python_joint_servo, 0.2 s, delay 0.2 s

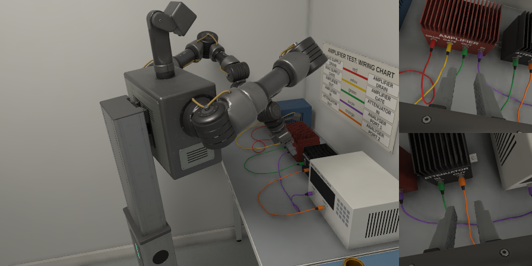R joints 108 -3 -126 116 -70 -18 47, 499 -100 165, 44 -16 -88, -35 -94 0, 26. L joints 103 24 -116 120 -54 -33 -22, 554 112 204, 55 -22 -81, -37 -93 0, 26. Torso joints 837. Base. Camera -294 -930 836, 38 81 -45, 88 -47 -11
right.servo_j([1.886, -0.046, -2.200, 2.030, -1.214, -0.320, 0.825])
right.gripper.move(0.026)
left.servo_j([1.803, 0.418, -2.023, 2.095, -0.937, -0.585, -0.380])
left.gripper.move(0.026)
torso.move(0.837)
base.move(0.000, 0.000, 0.000)

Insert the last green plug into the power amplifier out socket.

finish()
